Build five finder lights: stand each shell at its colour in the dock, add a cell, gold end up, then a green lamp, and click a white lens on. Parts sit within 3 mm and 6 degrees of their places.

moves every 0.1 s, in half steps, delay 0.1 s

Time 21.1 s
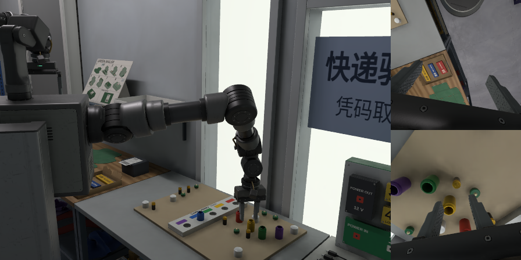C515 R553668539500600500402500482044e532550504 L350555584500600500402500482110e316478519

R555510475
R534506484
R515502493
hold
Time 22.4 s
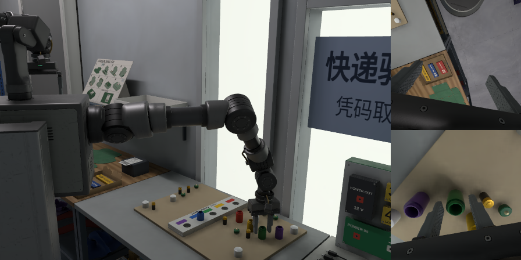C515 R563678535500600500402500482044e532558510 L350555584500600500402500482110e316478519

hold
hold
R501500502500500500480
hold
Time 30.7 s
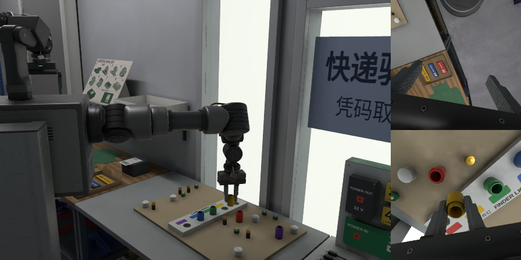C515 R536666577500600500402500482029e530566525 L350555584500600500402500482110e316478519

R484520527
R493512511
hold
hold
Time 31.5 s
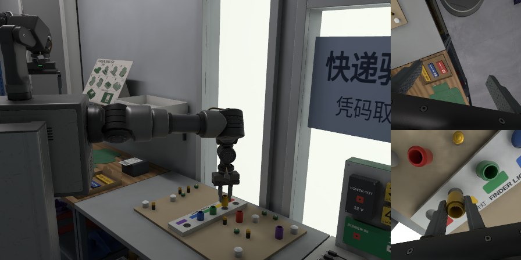C515 R532670584500600500402500482029e528571530 L350555584500600500402500482110e316478519

R500518500
R500522500
R500520500
R500520500
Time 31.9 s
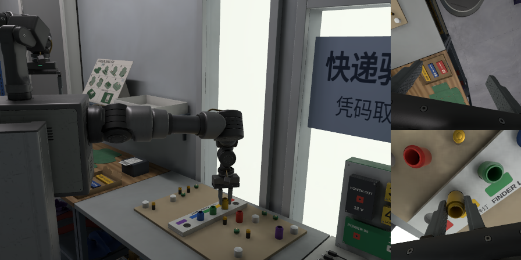C515 R532674584500600500402500482029e528573531 L350555584500600500402500482110e316478519

R499520498
R499512498
hold
hold
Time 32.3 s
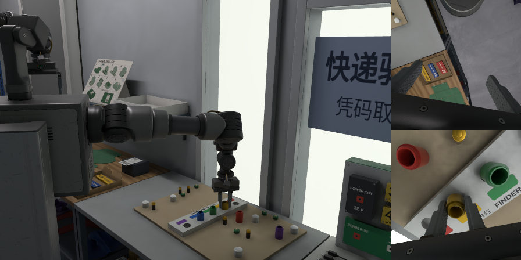C515 R532677584500600500402500482029e527575532 L350555584500600500402500482110e316478519

R500500500500500500510
hold
hold
hold
R500488500
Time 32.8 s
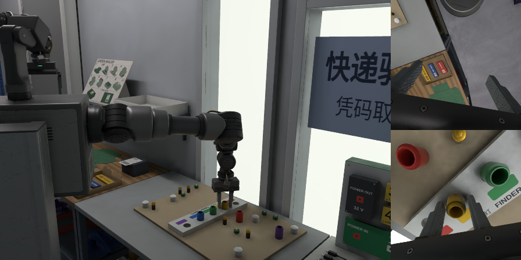C515 R532678584500600500402500482039e527575532 L350555584500600500402500482110e316478519

R499468498
R503448495
R508436485
R522448468500500500505
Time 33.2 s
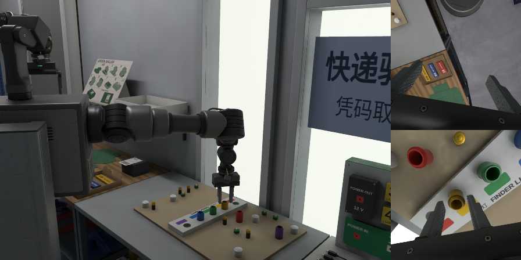C515 R533670583500600500402500482039e528572530 L350555584500600500402500482110e316478519

R538476446
R545502435
R546514440
R537520450
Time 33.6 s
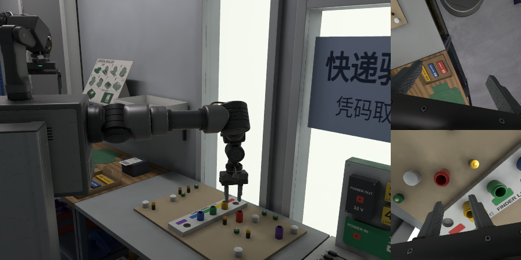C515 R541666572500600500402500482044e531564522 L350555584500600500402500482110e316478519

R527520464
R515514477
R506506492
R500502497
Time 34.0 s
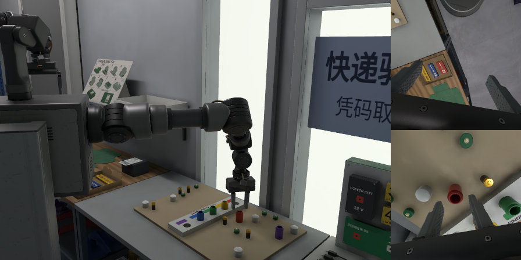C515 R546669565500600500402500482044e531561518 L350555584500600500402500482110e316478519

hold
hold
R500516500
R500534500
R498540501
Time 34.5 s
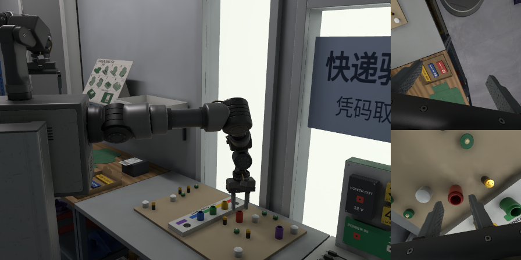C515 R546671565500600500402500482044e531562519 L350555584500600500402500482110e316478519

R500536500
R500526500
R500516500
R500506500
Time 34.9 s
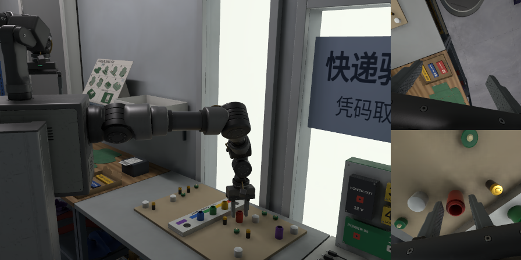C515 R546678565500600500402500482044e531566522 L350555584500600500402500482110e316478519

hold
hold
R499500498500500500480
hold
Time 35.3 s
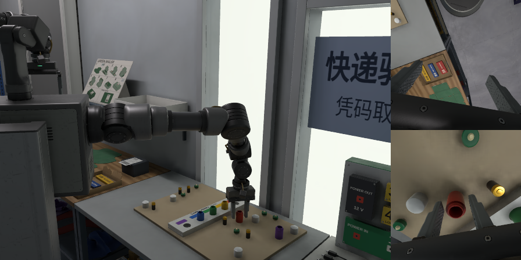C515 R546679565500600500402500482044e531567522 L350555584500600500402500482110e316478519

hold
hold
hold
hold
R498488501
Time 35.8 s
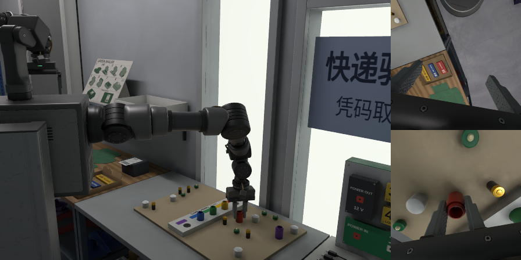C515 R546679565500600500402500482029e531567522 L350555584500600500402500482110e316478519

R498468501
R501460520
R502468551
R500480577
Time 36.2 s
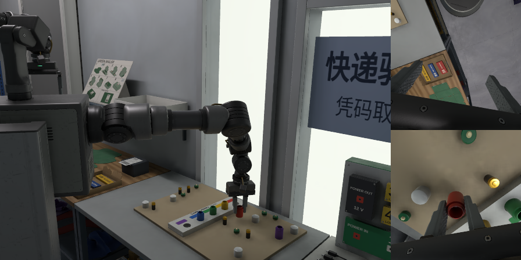C515 R546673568500600500402500482029e531565521 L350555584500600500402500482110e316478519

R499488588
R499494588e475542569
R501496578e470532573
R499492567e472526569
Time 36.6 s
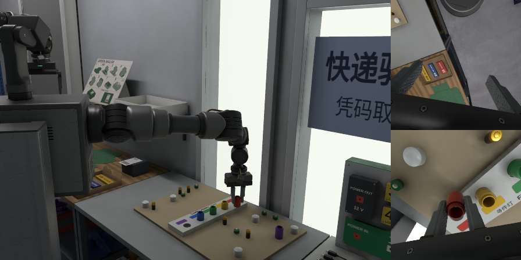C515 R546671586499600500402499482029e527573533 L350555584500600500402500482110e316478519

R497494549
R499496533
hold
hold
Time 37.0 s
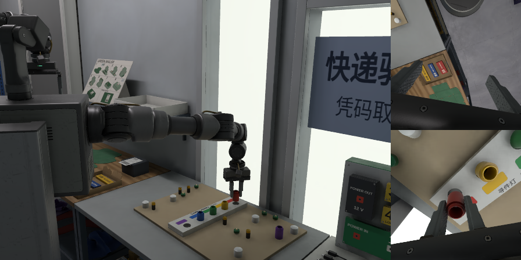C515 R546670596500600500402500482029e522578544 L350555584500600500402500482110e316478519

hold
hold
R500510500
R500520500
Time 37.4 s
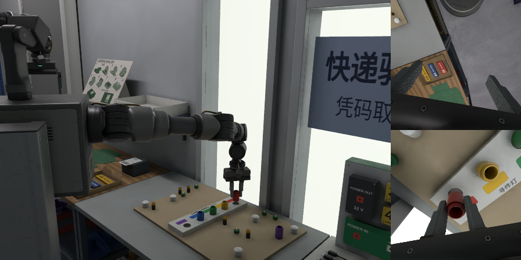C515 R546670595500600500402500482029e522578545 L350555584500600500402500482110e316478519

R500522500
R502520499
R502520499
R500520500
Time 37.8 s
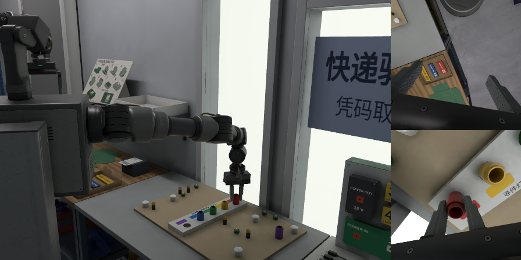C515 R546675595500600500402500482029e521580546 L350555584500600500402500482110e316478519

R497512500
hold
R500500500
hold
R500500500500500500510
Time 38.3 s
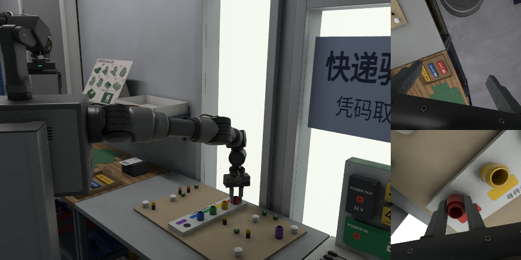C515 R546678595500600500402500482029e520582547 L350555584500600500402500482110e316478519

R500500500
hold
hold
R500494500
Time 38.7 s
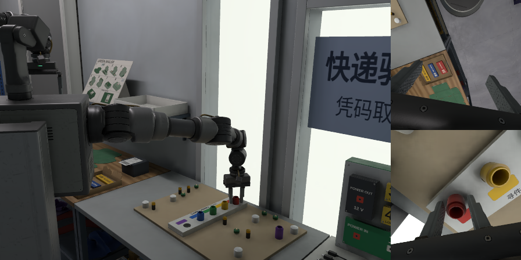C515 R546678595500600500402500482039e520582547 L350555584500600500402500482110e316478519

R500472500
R502450496
R514442473
R529448444500500500505
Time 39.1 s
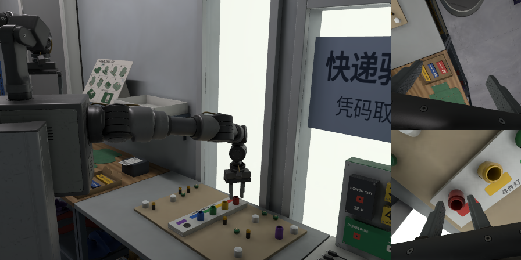C515 R546671595500600500402500482039e521579545 L350555584500600500402500482110e316478519

R543470421
R550490407
R552502403
R553504402
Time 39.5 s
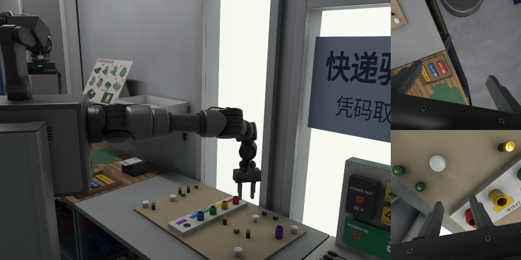C515 R554665580500600500402500482044e528571531 L350555584500600500402500482110e316478519

R553504405
R552502403
R552504403
R552504403
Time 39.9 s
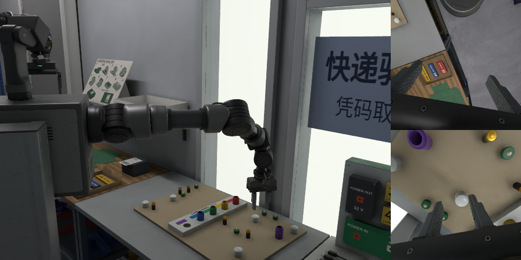C515 R567667557500600500402500482044e531563519 L350555584500600500402500482110e316478519

R548506412
R543508421
R535510439
R525512458
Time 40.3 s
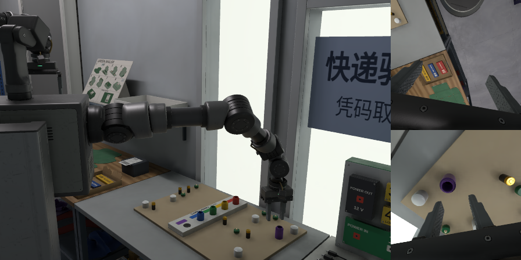C515 R577668539500600500402500482044e532559513 L350555584500600500402500482110e316478519

R512508477
hold
hold
hold
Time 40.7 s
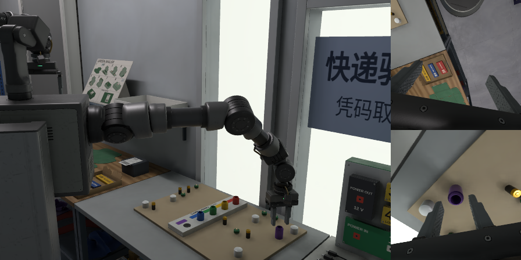C515 R580670535500600500402500482044e532559512 L350555584500600500402500482110e316478519

R500500500
R500502500
R500518500
R500532500
R498538501
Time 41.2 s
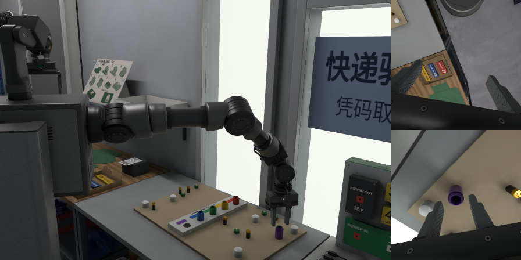C515 R580671534500600500402500482044e532560513 L350555584500600500402500482110e316478519

R500534500
R500526500
R500518500
hold
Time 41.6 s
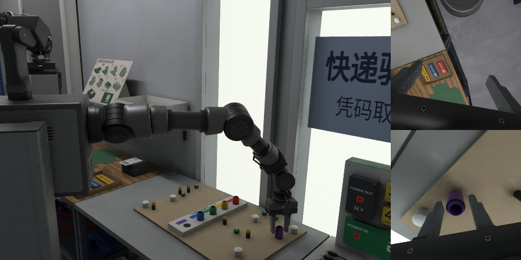C515 R580678535500600500402500482044e532566517 L350555584500600500402500482110e316478519

hold
hold
R499500498500500500480
hold
hold
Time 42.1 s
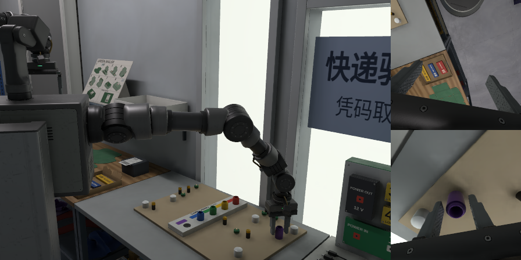C515 R580679535500600500402500482043e532567517 L350555584500600500402500482110e316478519

hold
hold
hold
R496486501
R491460502
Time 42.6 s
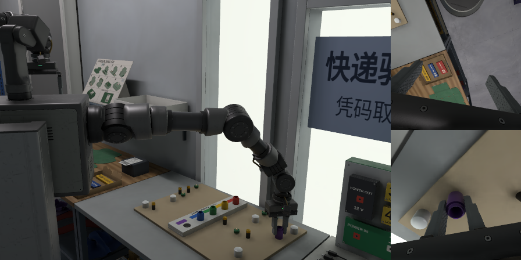C515 R579679535500600500402500482029e532567517 L350555584500600500402500482110e316478519

R467448504e505452459
R430450510e503442445
R402464515e501452449
R391480517498500501500e499466459
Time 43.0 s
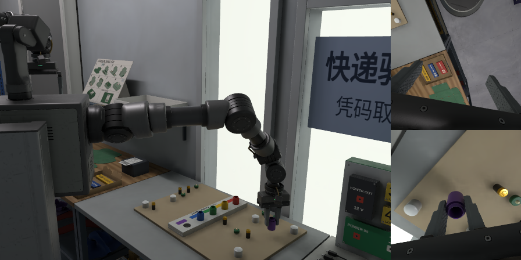C515 R570670536501600500402501482029e532557509 L350555584500600500402500482110e316478519

R385494519e498476473
R387502518e499486483
R385502516
R385500516
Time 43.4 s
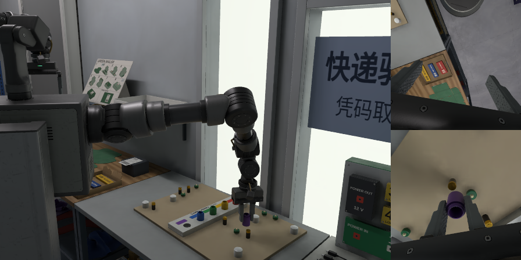C515 R545669540500600500402500482029e532551502 L350555584500600500402500482110e316478519

R384500518
R385498519
R387500518
R385500516
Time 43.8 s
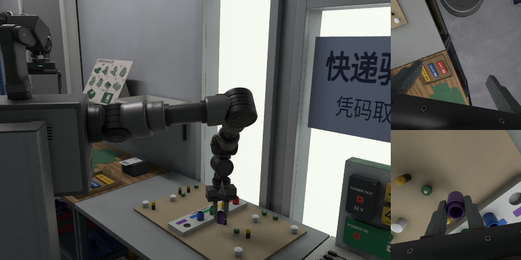C515 R524668543500600500402500482029e532552504 L350555584500600500402500482110e316478520

R391502517
R401502516
R414506513
R437510509
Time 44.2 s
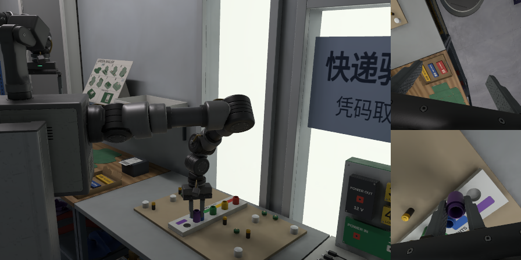C515 R499669547500600500402500482029e532558513 L350555584500600500402500482110e316478519

R460510505
R483506501
hold
hold
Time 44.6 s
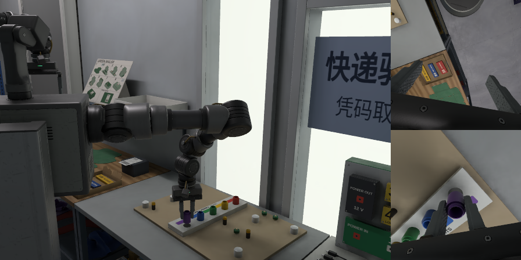C515 R491670548500600500402500482029e531564519 L350555584500600500402500482110e316478519

hold
R500510500
R501520502
R500522500
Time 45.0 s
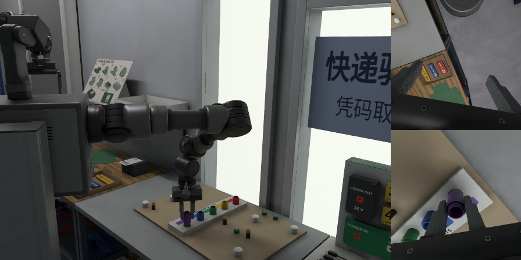C515 R492672548500600500402500482029e531564519 L350555584500600500402500482110e316478520

R500522500
R500520500
R500518500
R500512500
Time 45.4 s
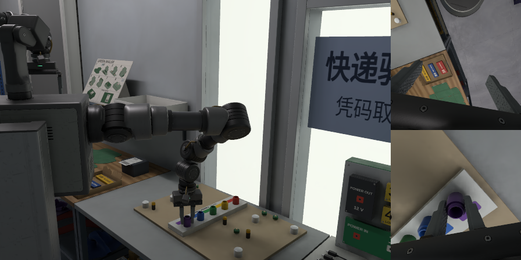C515 R492677548500600500402500482029e531566522 L350555584500600500402500482110e316478519

hold
hold
R500500500500500500510
hold
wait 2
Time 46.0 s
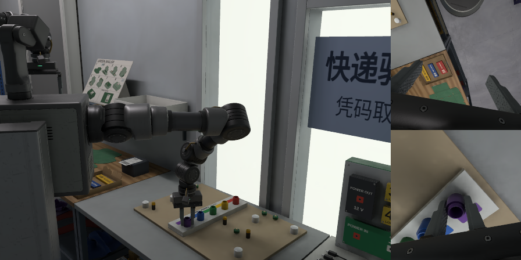C515 R492677548500600500402500482029e531567522 L350555584500600500402500482110e316478519

R499496498
R499474498
R495448504
R483434520500498500500
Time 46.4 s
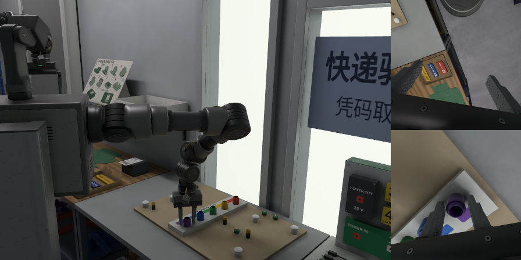C515 R492676548500600500402500482039e531566521 L350555584500600500402500482110e316478520

R464436538500496500492
R445464562499496498500
R431496580499496498500
R425516588500496500500
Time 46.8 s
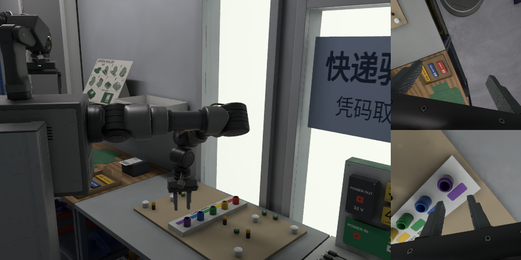C515 R485664556500600500402500480038e530567526 L350555583500600500402500482110e316478520

R425522588500494500500e449556607
R425524582e441540606
R427522581500496500500e437522601
R430520575500496500500e437504593
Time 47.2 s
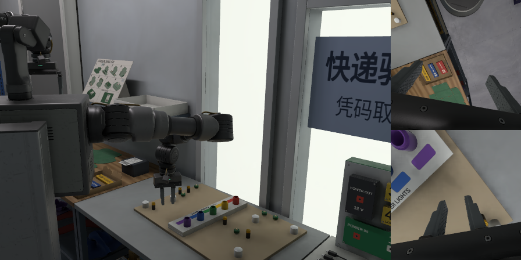C515 R469668574500600499403500477031e519579548 L350555584500600500402500482110e316478519

R439516570502494499500e440498580
R453514556502494499500e451502557
R466512540e463504540
R480506520501498502500e480502520
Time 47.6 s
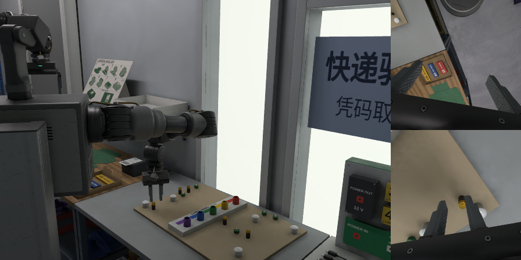C515 R457671588500600499404500473031e507580565 L350555584500600500402500482110e316478519

Re494500505
hold
hold
R502512499
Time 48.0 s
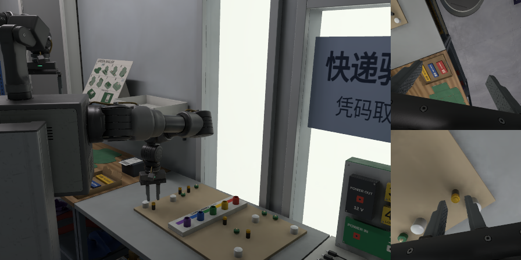C515 R454673592500600500404500472031e504580568 L350555584500600500402500482110e316478519

R501524502
R500524500
R500516500
R502508499
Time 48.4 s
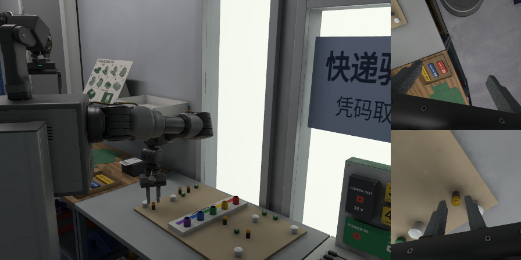C515 R454676592500600500404500472031e504582568 L350555584500600500402500482110e316478519

hold
hold
R499500498500500500480
hold
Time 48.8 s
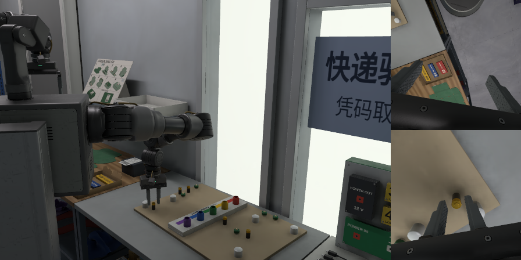C515 R454677592500600500404500472031e504583568 L350555584500600500402500482110e316478519

hold
hold
R502496499
R508486491
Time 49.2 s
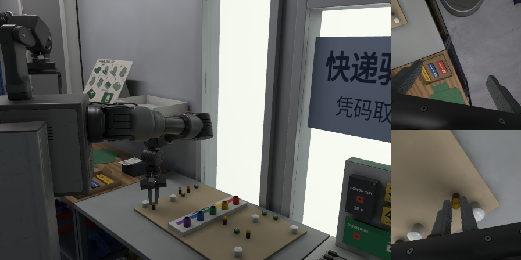C515 R454677591500600500404500472015e504583568 L350555584500600500402500482110e316478519

R520474477
R539470456
R553472439
R561474430
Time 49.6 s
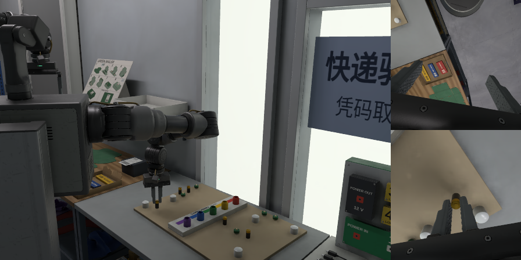C515 R458673587500600500404500472015e509580563 L350555584500600500402500482110e316478519

R561476427
R563476426
R562476428
R562478428
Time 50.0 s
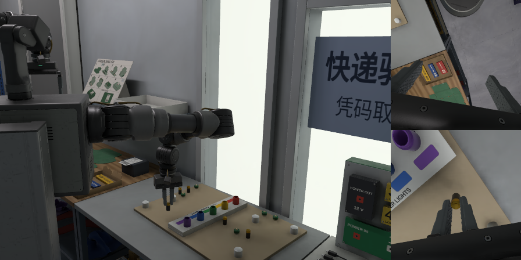C515 R473667569500600500404500472015e521575546 L350555584500600500402500482110e316478519

R562478428
R558478432
R552480437
R541484452
